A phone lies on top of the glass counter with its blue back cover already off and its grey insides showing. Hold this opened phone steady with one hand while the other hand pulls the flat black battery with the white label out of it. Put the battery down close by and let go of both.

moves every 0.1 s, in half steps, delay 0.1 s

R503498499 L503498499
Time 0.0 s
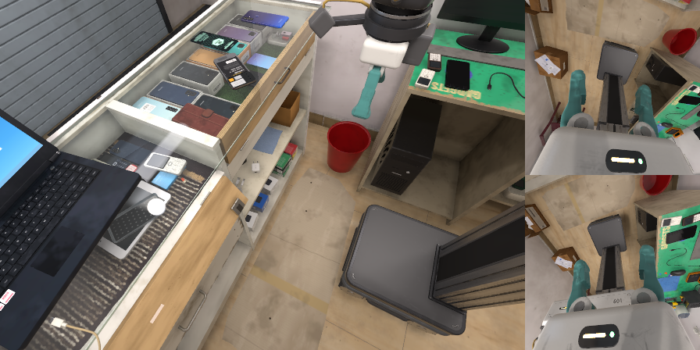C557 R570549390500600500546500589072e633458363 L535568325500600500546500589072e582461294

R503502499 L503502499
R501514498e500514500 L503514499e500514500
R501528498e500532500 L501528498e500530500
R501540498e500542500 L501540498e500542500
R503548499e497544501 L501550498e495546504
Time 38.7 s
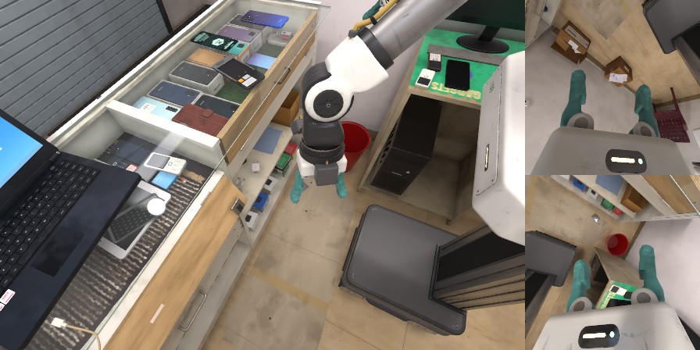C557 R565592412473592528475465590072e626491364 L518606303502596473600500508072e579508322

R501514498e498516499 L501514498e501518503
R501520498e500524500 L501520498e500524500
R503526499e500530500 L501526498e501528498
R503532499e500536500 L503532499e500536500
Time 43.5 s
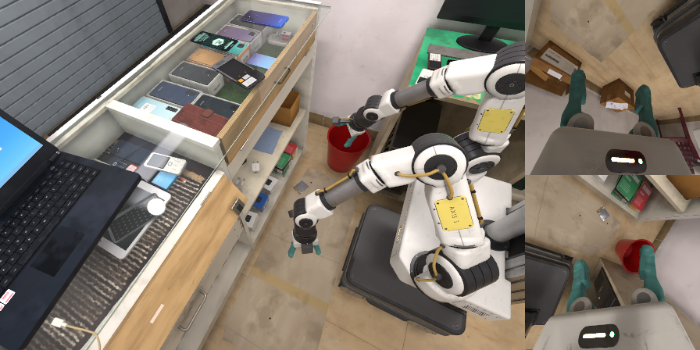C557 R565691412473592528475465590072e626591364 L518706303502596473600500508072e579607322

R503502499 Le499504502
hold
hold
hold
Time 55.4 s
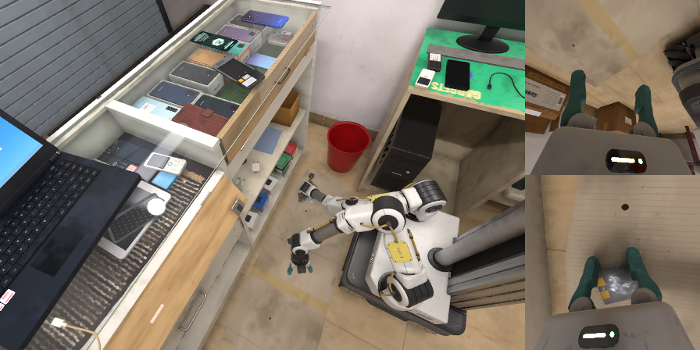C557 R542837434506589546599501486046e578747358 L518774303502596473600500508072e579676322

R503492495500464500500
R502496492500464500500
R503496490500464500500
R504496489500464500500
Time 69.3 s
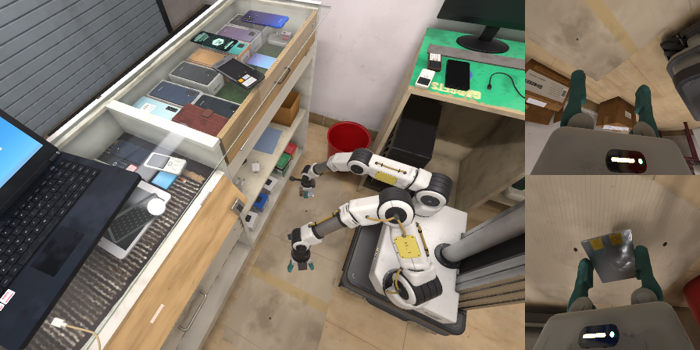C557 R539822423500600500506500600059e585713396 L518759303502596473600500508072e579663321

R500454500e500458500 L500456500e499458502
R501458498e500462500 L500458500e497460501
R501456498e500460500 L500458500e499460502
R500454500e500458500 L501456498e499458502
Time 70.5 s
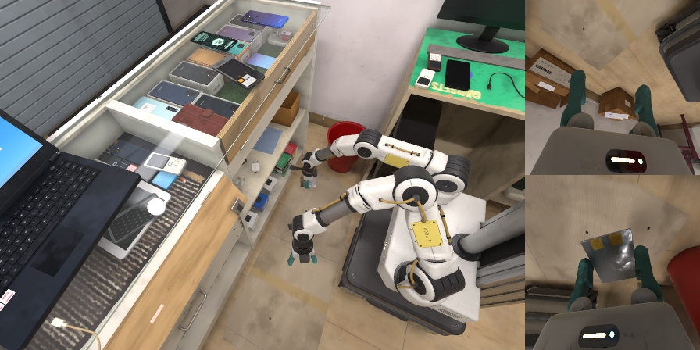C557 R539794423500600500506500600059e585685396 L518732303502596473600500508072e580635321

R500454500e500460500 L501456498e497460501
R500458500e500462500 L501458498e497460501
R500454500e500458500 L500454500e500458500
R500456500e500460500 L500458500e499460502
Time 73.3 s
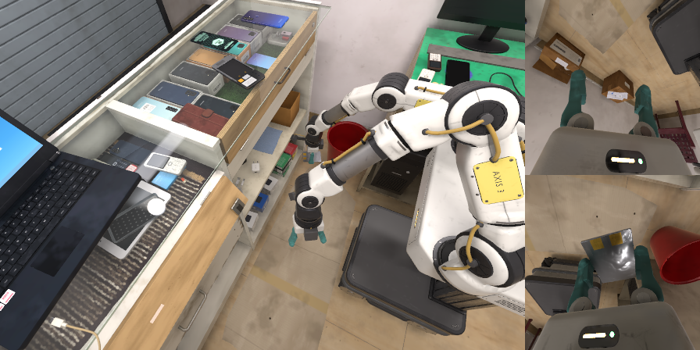C557 R539737423500600500506500600059e585627396 L518674303502596473600500508072e579576322

L501496498
hold
hold
R501496498
R501492498 L503496499
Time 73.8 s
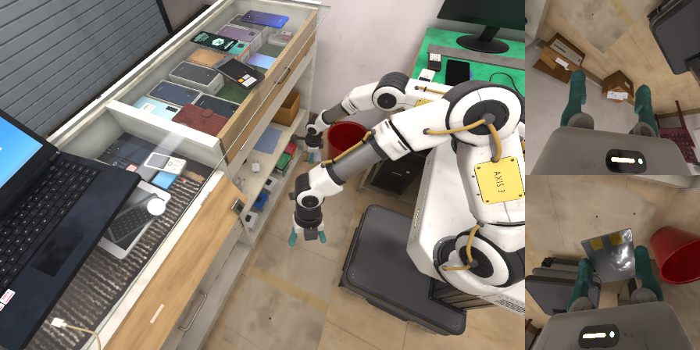C557 R539737423500600500506500600059e585627396 L518674303502596473600500508072e579576322

R501486498e498492499 L503488499e499490502
R500476500e498484499 L501478498e497480501
R500466500e500474500 L501468498e497470501
R501458498e500464500 L501458498e500464500
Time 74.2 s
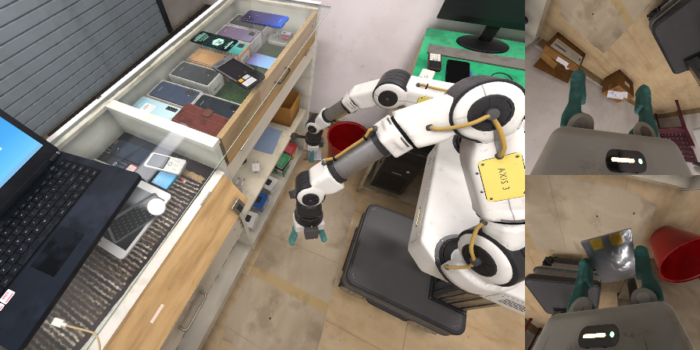C557 R539734423500600500506500600059e585624396 L518671303502596473600500508072e579573322

R501448498e500454500 L503448499e503456499
R503444499e500450500 L502444501e503454499
R503450499e500456500 L500452500e500458500
R500454500e500460500 L501456498e497460501
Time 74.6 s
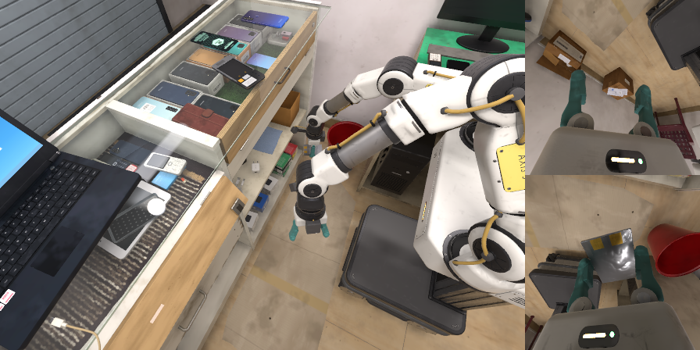C557 R539723423500600500506500600059e585615396 L518661303502596473600500507072e580565321

R500456500e500462500 L501458498e497460501
R501454498e500460500 L501454498e499458502
R501454498e500460500 L501454498e499458502
R501456498e500462500 L503456499e497458501
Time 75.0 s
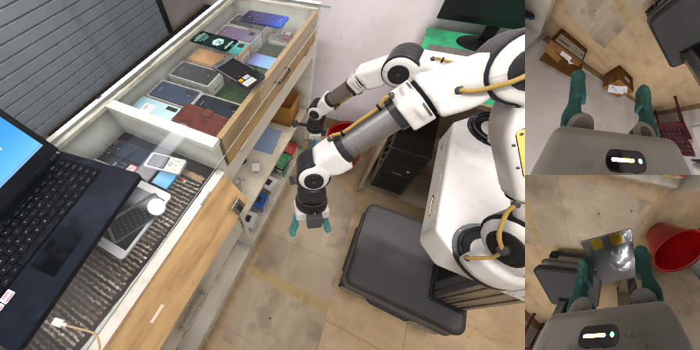C557 R539714423500600500506500600059e585605396 L518652303502596473600500508072e580556321

R503456499e500460500 L503456499e497458501
R503454499e500458500 L501456498e499460502
R500454500e500460500 L501456498e497460501
R500454500e500462500 L501456498e497460501
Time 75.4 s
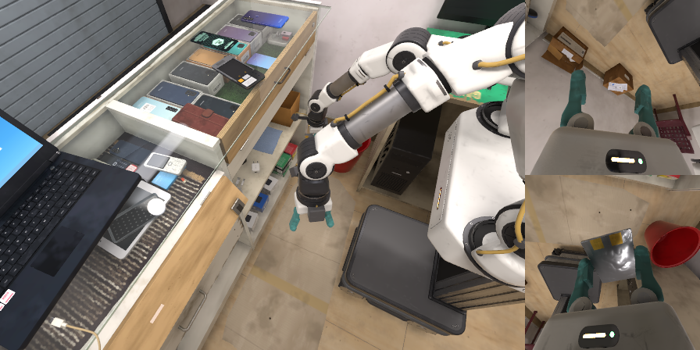C557 R539705423500600500506500600059e585596396 L518643303502596473600500508072e580546321

R501458498e500464500 L500458500e496460502
R501454498e500458500 L502456501e499458502
R501452498e500458500 L503454499e499458502
R503454499e500460500 L501456498e499458502
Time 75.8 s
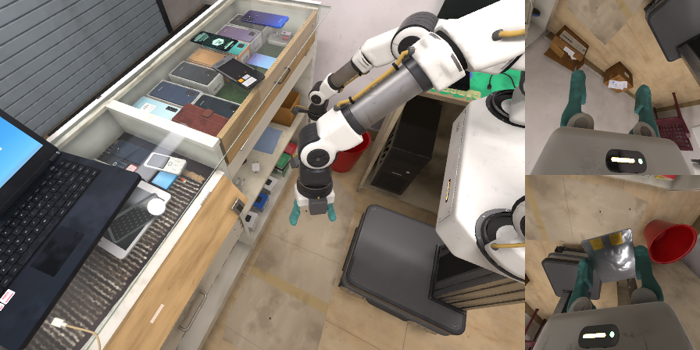C557 R539696423500600500506500600059e585587396 L518634303502596473600500508072e580537321

R503456499e500462500 L501456498e497460501
R500456500e498462499 L501458498e497460501
R500456500e498462499 L503458499e499460502
R501456498e500462500 L503458499e499460502
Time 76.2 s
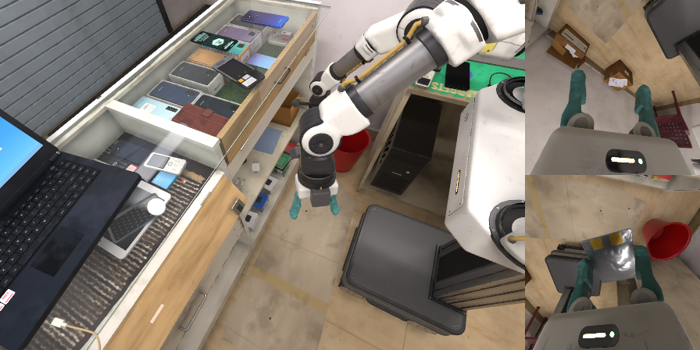C557 R539687423500600500506500600059e585578396 L518625303502596473600500508072e580528321

R501458498e500464500 L501458498e496462502
R501464498e500470500 L501464498e492464505
R503476499e500482500 L501478498e492474505
L503488499
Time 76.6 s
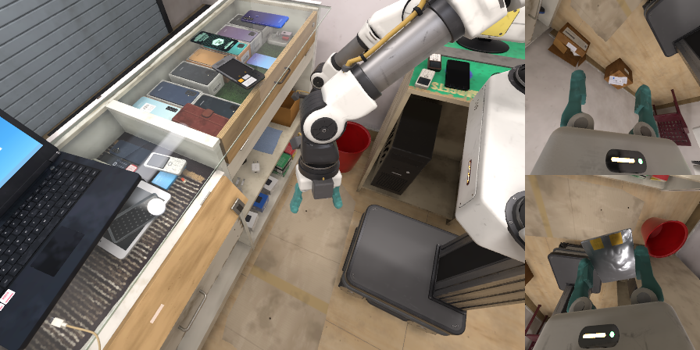C557 R539680423500600500506500600059e585570396 L518617303502596473600500508072e579520321

hold
R501496498 L501496498
R501494498
hold
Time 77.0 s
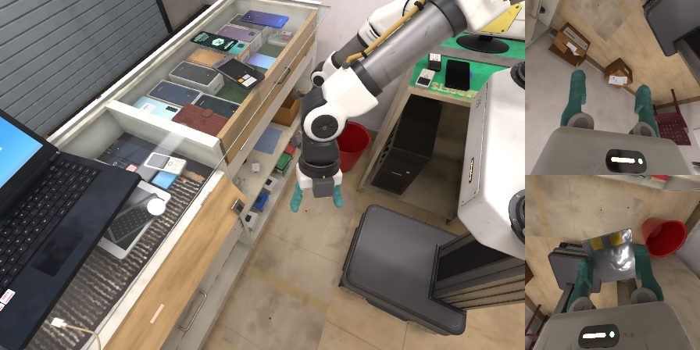C557 R539679423500600500506500600059e585569396 L518617303502596473600500508072e579518322

hold
R503468495501504503500
R507428488502508508500
R510400483503510511500
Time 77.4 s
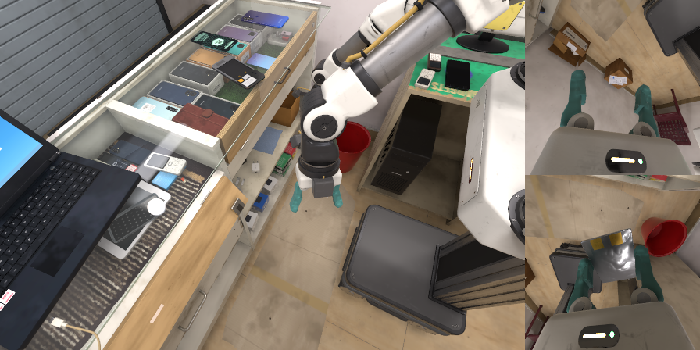C557 R539675422498600501508500600059e585567396 L518617303502596473600500508072e579518322

R513396482502510508500
R512396484502510508500
R512396484501510510500
R510398483501510510500
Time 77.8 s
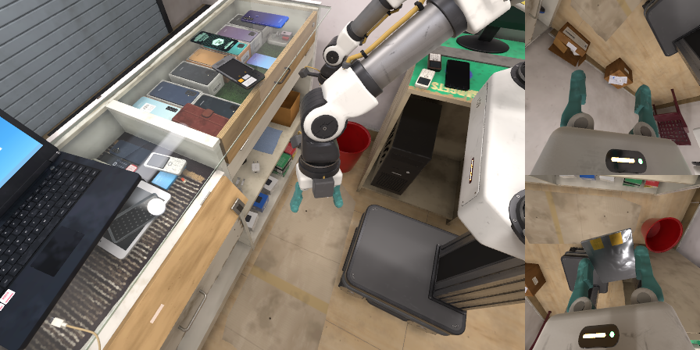C557 R542654419490599503515498599059e589544393 L518617303502596473600500508072e579518322

R509398485501510510500
R509396485501510510500
R509396485501510510500
R506396485503512511500
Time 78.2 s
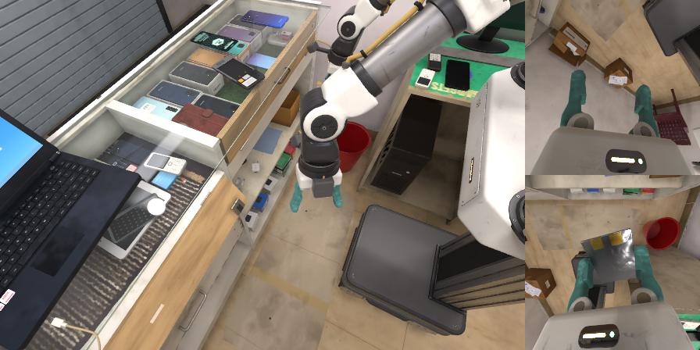C557 R543633416483598506523498597059e597526388 L518617303502596473600500508072e579518322

R500396488503512511500
R492396490504514514500
R484396495504516514500
R468404502504516514500
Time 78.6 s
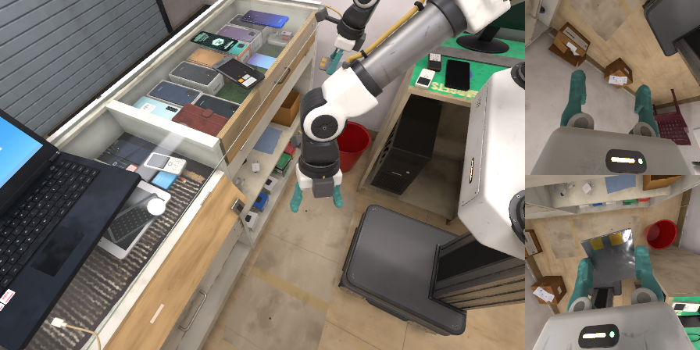C557 R543612414474596510532498595059e608513380 L518617303502596473600500508072e579518322

R451418508504514514500
R434442517504510514500
R422474521502506508500
R413494525501504505500
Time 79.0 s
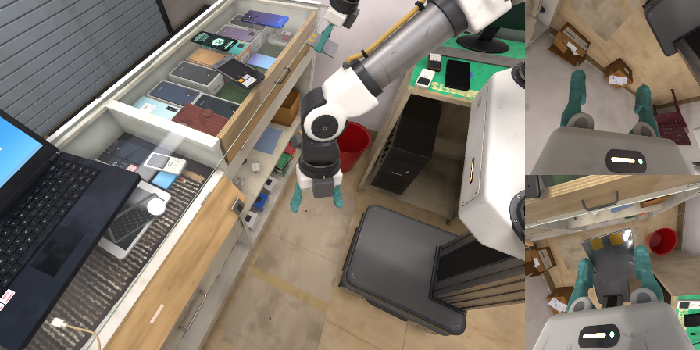C557 R531597417467593515541500591059e610510376 L518616303502596473600500508072e579518322

R412502527
R414504528502502504500
R416506527501504505500
R427514524
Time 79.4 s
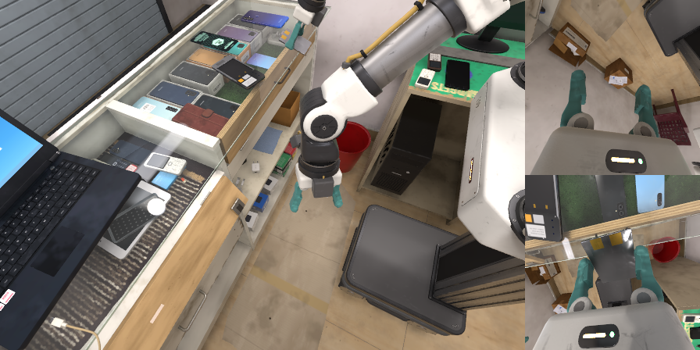C557 R513598423467593516543500590059e598521380 L518617303502596473600500508072e579518322

R447522520
R464528514
R473530510
R482528508
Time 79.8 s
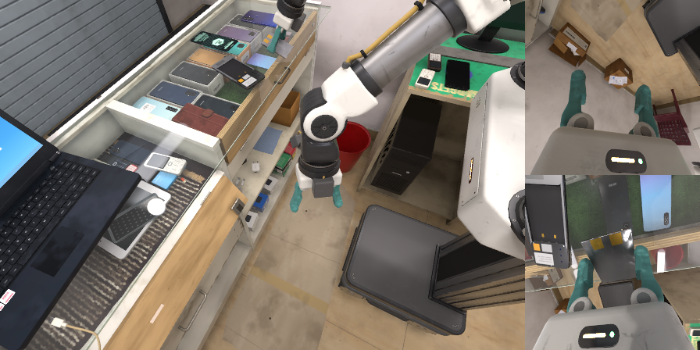C557 R502603427466592516544500590059e589534384 L518617303502596473600500508072e579518322

R487526506
R492522505
R496516502
R500514500
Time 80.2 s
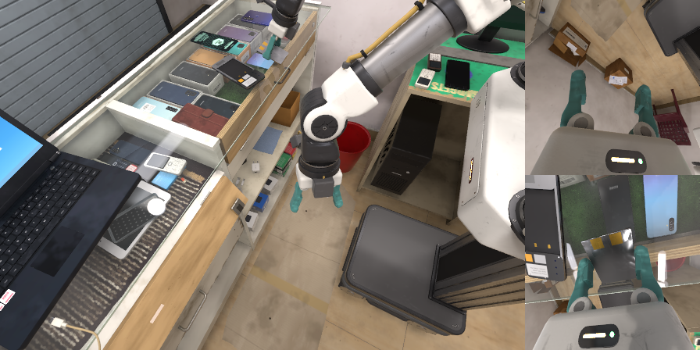C557 R499609428465592516544500590059e586541386 L518617303502596473600500508072e579518322

R500514500
R500510500
R503504499
R503498499
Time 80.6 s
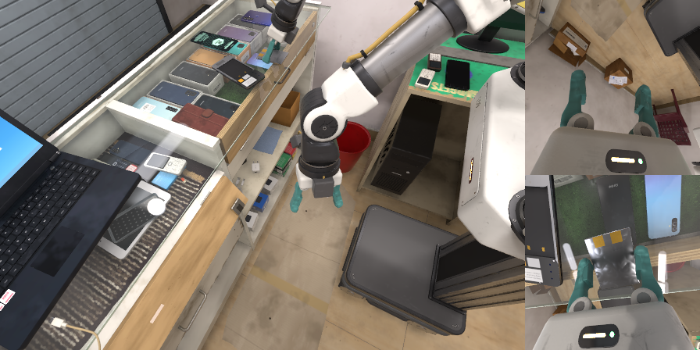C557 R499611428465592516544500590059e585543386 L518617303502596473600500508072e579518322

R503496499502500501500
hold
hold
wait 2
R503498499
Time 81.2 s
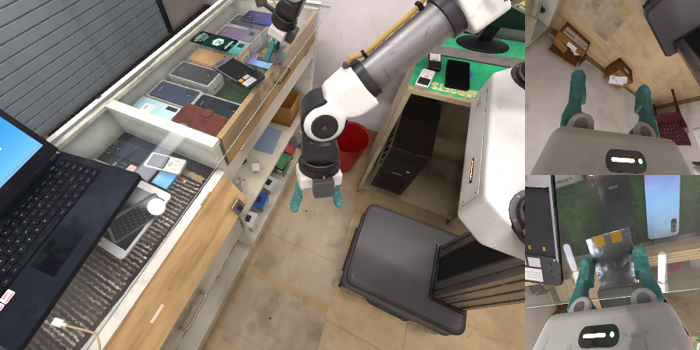C557 R499611428465592517544500590054e585542386 L518617303502596473600500508072e579518322

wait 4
R505480499500500500518
R512460495
R526446495
R544446493
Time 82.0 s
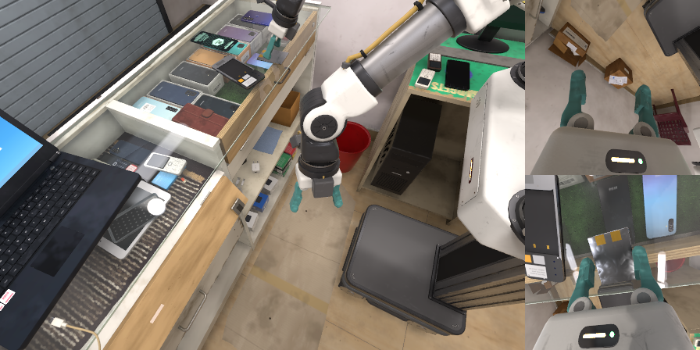C557 R500607428465592517544500590054e587539385 L518617303502596473600500508072e579518322

R568448496
R588454496
R599454498
R600454496
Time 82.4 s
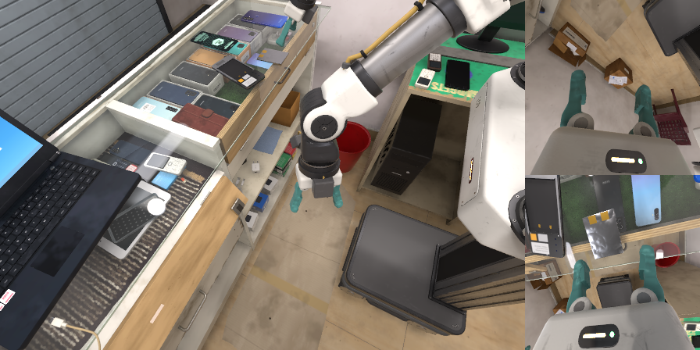C557 R512597427464592517544500590072e597523383 L518617303502596473600500508072e579518322

R598454495
R594458495
R560474496
hold
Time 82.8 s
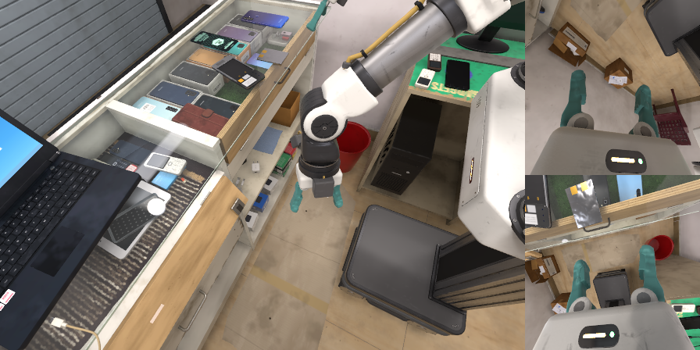C557 R532588426464592517544500590072e612510378 L518616303502596473600500508072e579518322

hold
hold
hold
hold
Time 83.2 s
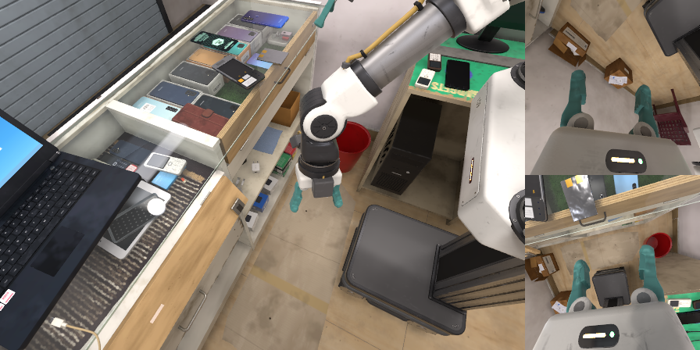C557 R535587426465592517544500590072e614509378 L518617303502596473600500508072e579518322

hold
hold
hold
hold
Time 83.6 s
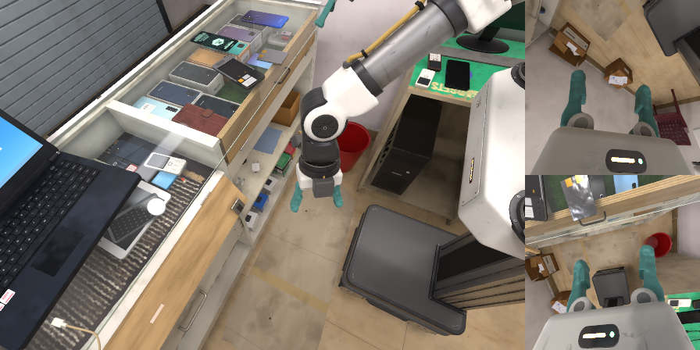C557 R535587426465592517544500590072e614509378 L518616303502596473600500508072e579518322

hold
hold
hold
hold
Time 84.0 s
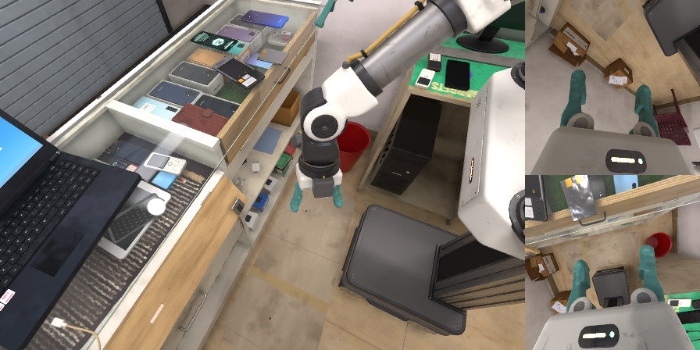C557 R535587426465592517544500590072e614509378 L518616303502596473600500508072e579518322

hold
hold
hold
hold
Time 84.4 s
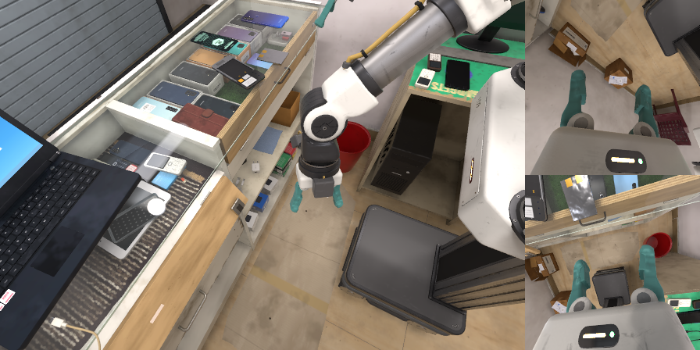C557 R535587426465592517544500590072e614509378 L518616303502596473600500508072e579518322

done
